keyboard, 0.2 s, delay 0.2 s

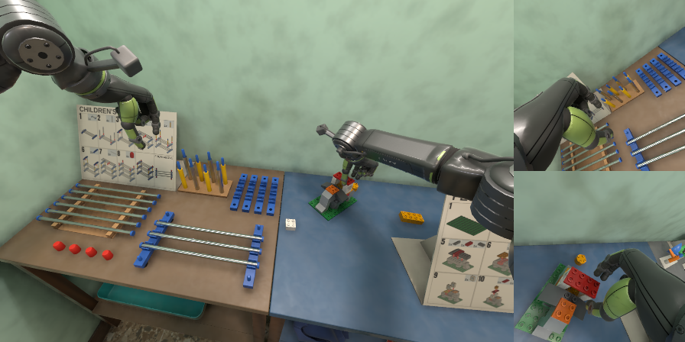R 309 464 509, 1 100 -2, 83 0 56, 43, tips 15 18 124, 23 76 125, 7 76 125, -10 40 66, -22 40 59. L -234 234 391, 0 100 0, -17 0 -99, 25, tips 15 -19 125, 15 -75 125, 6 -44 74, -10 -40 67, -21 -39 59. Base. Camera 597, 0 65 76, 100 0 0

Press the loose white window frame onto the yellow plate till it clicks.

R> a1 f9
